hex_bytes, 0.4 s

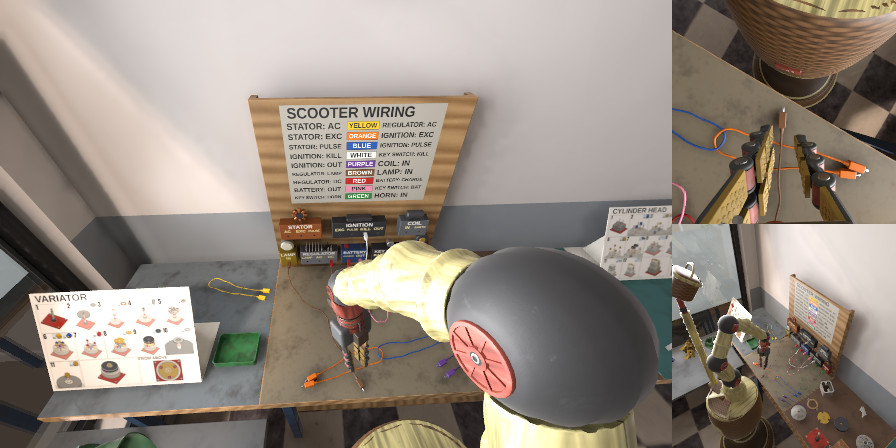R 56 747 302, 11 98 -17, -81 -1 -59, 23. Base. Camera 863, 0 65 76, 100 0 0

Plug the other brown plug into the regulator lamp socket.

8537FC8187DE7FE885D28800800800
